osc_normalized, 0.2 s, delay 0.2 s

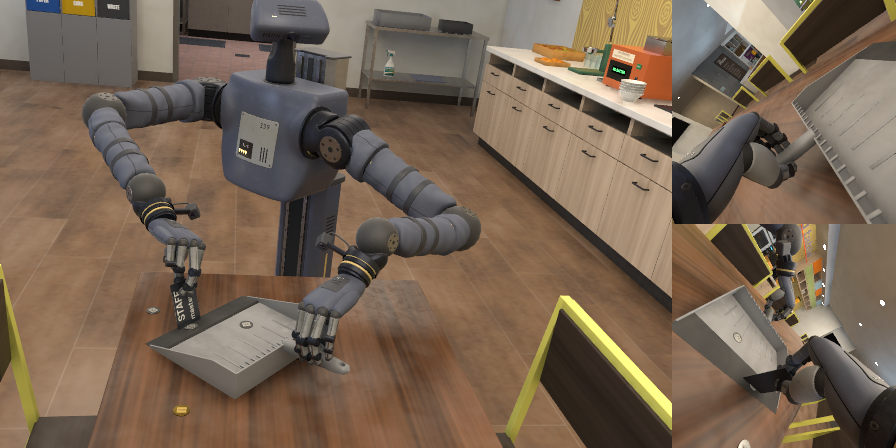R 558 255 70, 37 42 -83, -5 90 43, 0, tips 15 39 124, 23 49 125, 6 50 124, -10 43 56, -22 42 51. L 526 527 54, 28 14 -95, -96 11 -27, 19, tips 15 -27 124, 20 -61 125, 4 -60 126, -12 -61 122, -27 -58 109. Camera 1246 1041 661, -76 -52 -39, -60 79 11

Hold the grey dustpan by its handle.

[0.001, 0.057, 0.006, 0.101, 0.008, -0.001, 1.00, 0.000, 0.000, 0.000, 0.000, 0.000, 0.000, 0.000, 0.000, 0.000, 0.000, 0.000, 0.000, 0.000, 0.000, 0.000, 0.000, 0.000, 0.000, 0.000, 0.000, 0.000, 0.92, 0.000, 0.000, 0.000, 0.000, 0.000, 0.000, 0.000, 0.000, 0.000, 0.000, 0.000, 0.000, 0.000, 0.000, 0.000]
